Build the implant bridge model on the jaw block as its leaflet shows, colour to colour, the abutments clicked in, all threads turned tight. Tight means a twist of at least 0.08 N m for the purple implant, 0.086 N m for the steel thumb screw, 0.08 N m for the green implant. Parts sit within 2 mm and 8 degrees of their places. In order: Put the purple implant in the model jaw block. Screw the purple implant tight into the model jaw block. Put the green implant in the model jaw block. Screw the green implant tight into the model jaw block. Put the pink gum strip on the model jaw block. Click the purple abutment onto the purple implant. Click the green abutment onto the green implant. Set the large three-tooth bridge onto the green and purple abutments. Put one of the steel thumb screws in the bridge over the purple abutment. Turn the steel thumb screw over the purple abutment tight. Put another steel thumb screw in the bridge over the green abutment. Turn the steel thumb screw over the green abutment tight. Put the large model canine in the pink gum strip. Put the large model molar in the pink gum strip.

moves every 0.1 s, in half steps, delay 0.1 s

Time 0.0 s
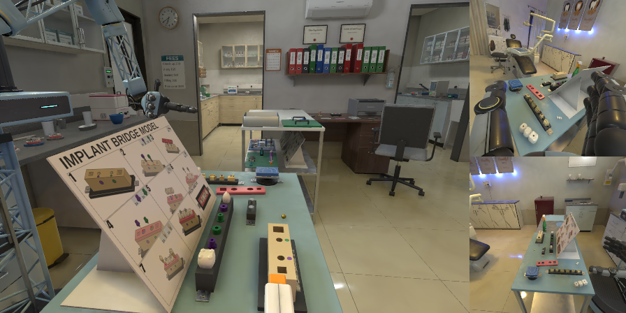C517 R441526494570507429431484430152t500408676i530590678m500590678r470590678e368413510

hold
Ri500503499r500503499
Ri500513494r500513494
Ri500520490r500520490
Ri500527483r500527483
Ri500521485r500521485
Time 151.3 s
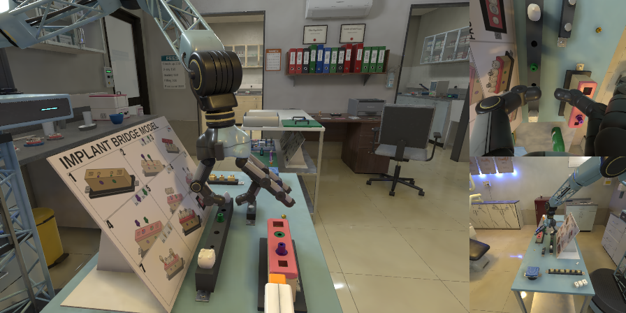C517 R496568379507600498600493495022t500477658i530625656m500522660r470625657e430433453

R484526519
R497512505501498504500
R500502500
R500500500500500500500
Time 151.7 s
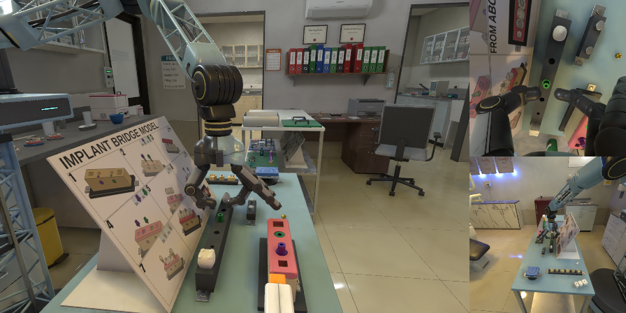C517 R492573384500600500600500506022t500477658i530625657m500521660r470625657e430436456

hold
hold
R499510498
R499526498
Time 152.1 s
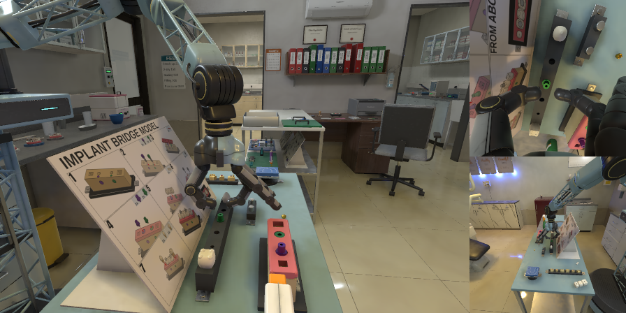C517 R492573385500600500600500506022t500477658i530625657m500521660r470625657e430436456

R499534498
R499532498
R498520501
R500508500
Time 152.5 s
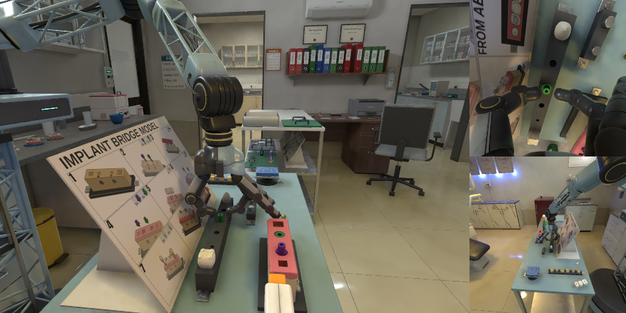C517 R491579384500600500600500506022t500477658i530625657m500521660r470625657e432439454

hold
hold
hold
R500502500t500504500m500496501
Rt500505500
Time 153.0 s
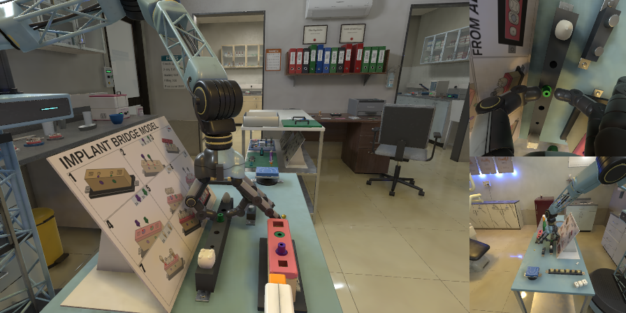C517 R491580384500600500600500506021t500477658i530625657m500521660r470625657e432439454

Rm500495500
Rt500504500m500495500
Rt500499500m500495500
R500500500m500495500
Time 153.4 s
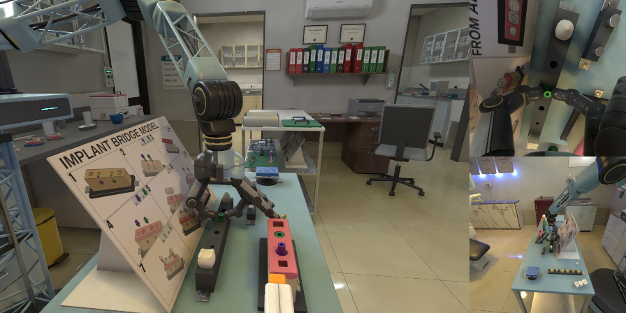C517 R491580384500600500600500506011t500481659i530625657m500516660r470625657e432439454

Rt500502498i500499501m500497498r500499501
Rt500507496i500496503m500493495r500495504
Rt500510494i500492506m500488492r500493506
R500496500i500493506m500488493r500493506
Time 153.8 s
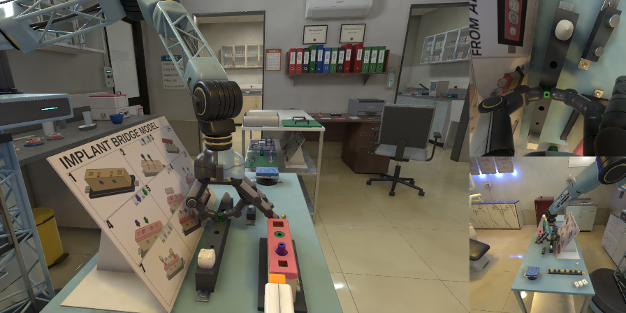C517 R491580384500600500600500506008t500482657i530622660m500513659r470622660e432439454

R500478500t500509496i500492506m500487493r500492506e494492505
R505458496i500492506r500492506e488478505
R518438484500500494500i500492506r500492506e487468498
R536428469499500490500i500492505r500492505
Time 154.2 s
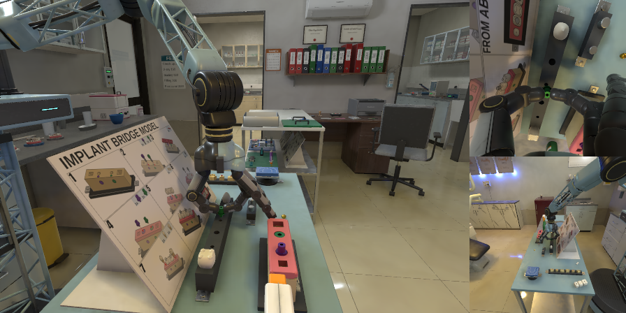C517 R492574384501600500600499506007t500483657i530612667m500513659r470613667e431437455

R556436452498500491500i500493505r500493505
R571450442498500494500e515506459
R580470434i500497502m500486493r500496502e528532447
R582484433500500500500i500502498r500502499e536548435
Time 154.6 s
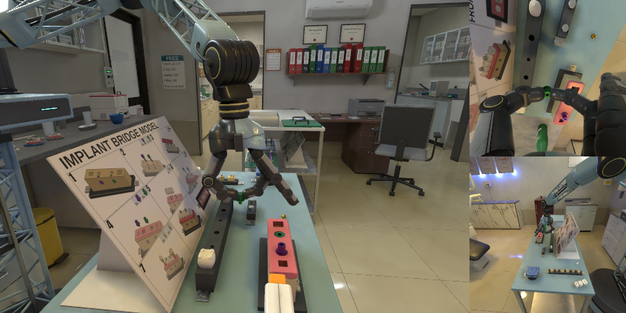C517 R505561373506600498600494507007t500483657i530605672m500513659r470606672e431434449

R577504436502500506500i500503498r500502498e541568425
R569520446503500510500i500500499r500499500
R547532462i500497502r500498501
R523534480501500502500i500496502r500495503
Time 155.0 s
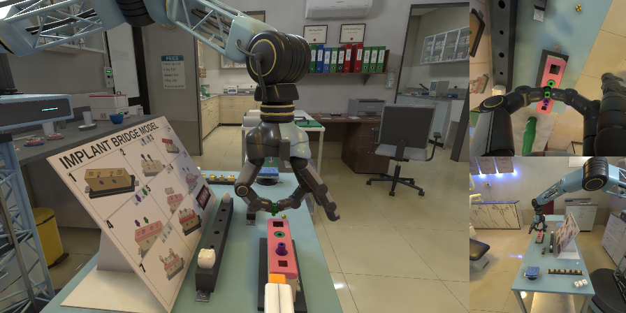C517 R521563361500600500600500507007t500483657i530605672m500513659r470604672e440448434

R506520495i500496502r500495502
R503508500
Ri500497501m500486492r500497501
Ri500497501r500496502
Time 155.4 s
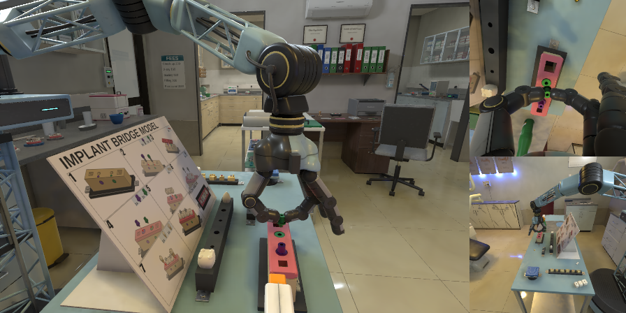C517 R523567359500600500600500507007t500483657i530600674m500513659r470599674e442453429

Ri500496501r500496502
R498504501i500496502
R498508501
R497510500
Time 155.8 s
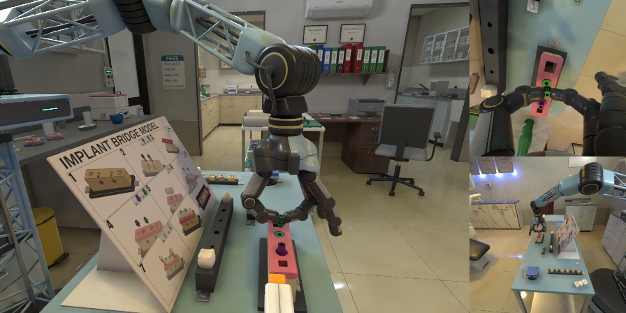C517 R523568359500600500600500506007t500483657i530596676m500513659r470595676e442453429

R497510500
R498512501
R500512500
R500512500
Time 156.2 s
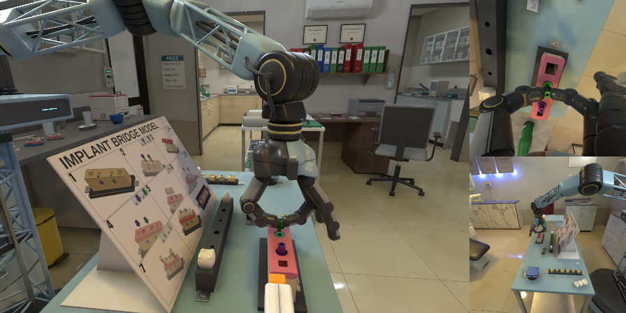C517 R522570359500600500600500506007t500483657i530595677m500513659r470595676e442454429

R500510500
R500510500
R500510500
R500510500
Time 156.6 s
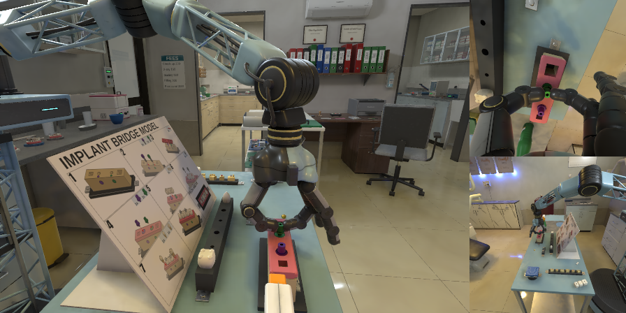C517 R522572359500600500600500507007t500483657i530595677m500513659r470595676e442455428

R500510500e504514505
R500510500e504514505
R498512501e503508500
R500516500
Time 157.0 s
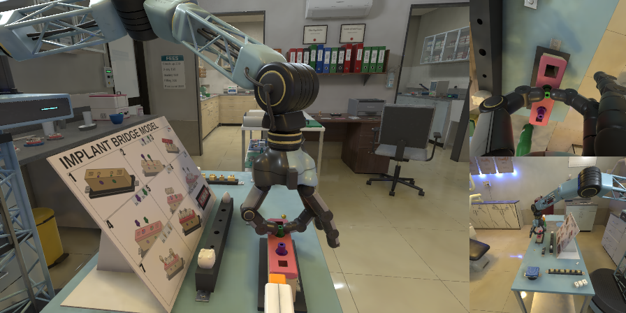C517 R522574359500600500600500506007t500483656i530595677m500513659r470595676e443457429

R500520500
R502502499t500507498
R500498500
Rt500509496
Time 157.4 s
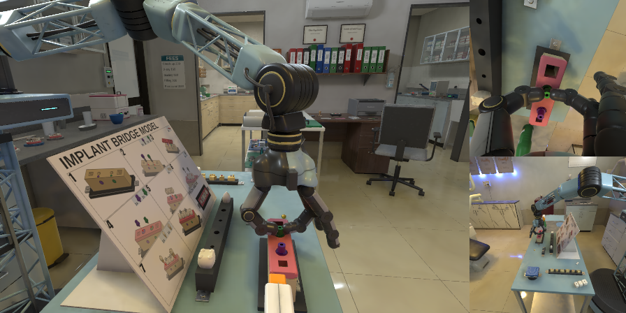C517 R522574359500600500600500506007t500482657i530595677m500512658r470595676e443457429

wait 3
R498500501
R498498501
hold
hold
Rt500504498m500493497
R500500500t500499500m500499500
Rm500501500
hold
Rt500499500
Rm500501500
Rt500495500i500502499m500505499r500502499
Rt500494501i500516491m500507500r500515492
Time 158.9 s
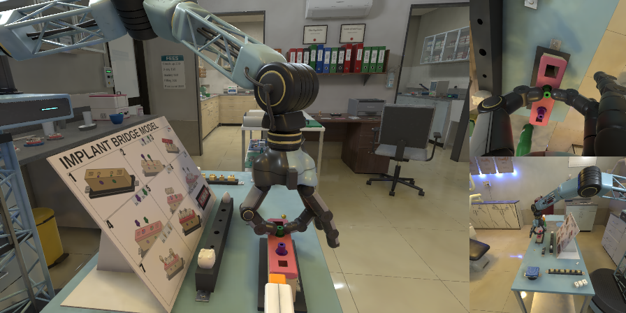C517 R522574359500600500600500506011t500481657i530595677m500515659r470595676e443457429

Ri500519489r500517491
R500498500t500499500i500518488m500502501r500516490
R498478501t500498500i500515489m500503501r500514490
R498456507t500494500i500511492m500506500r500512491
